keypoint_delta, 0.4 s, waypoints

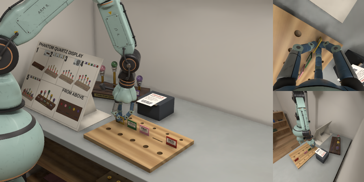R -57 640 1279, -15 98 14, 67 0 74, 4, tips 0 -13 147, 8 5 147, -6 4 147. Base. Camera 683, 0 38 92, 100 -1 0

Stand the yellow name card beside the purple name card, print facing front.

R501469501479499476521499523t500531479i465480465m536479465
